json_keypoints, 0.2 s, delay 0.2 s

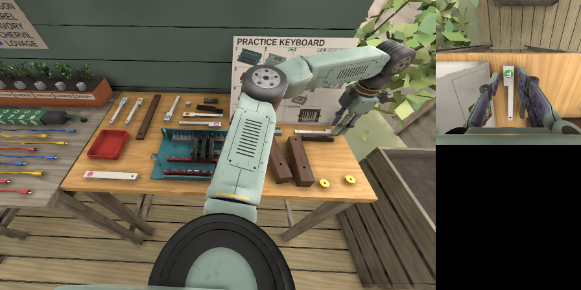R 698 -419 41, 0 0 -100, -100 0 0, 35. Base. Camera 231 3 496, 62 2 -78, 4 -100 0
{"arm": {"points": [698.8, -419.3, 160.6, 725.8, -418.9, 40.5, 671.1, -418.7, 40.7]}, "base": [0.0, 0.0, 0.000]}

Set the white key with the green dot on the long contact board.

{"arm": {"points": [697.8, -419.2, 146.1, 725.8, -418.8, 26.2, 671.1, -418.5, 25.9]}}
